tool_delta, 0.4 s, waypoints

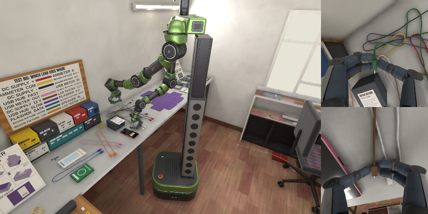R -198 957 1250, 4 100 2, 68 -4 73, 16, tips 0 -16 128, 12 17 130, -12 17 130. L -433 814 1458, -31 93 17, 90 23 36, 5, tips 0 12 128, 12 -10 130, -12 -10 131. Base. Camera 1757, 1 50 86, 100 -2 0

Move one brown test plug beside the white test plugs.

R500500492500500500506t500495503i500502501m500501501 L500500500500500500495t500497498i500504498m500504498 B500500500
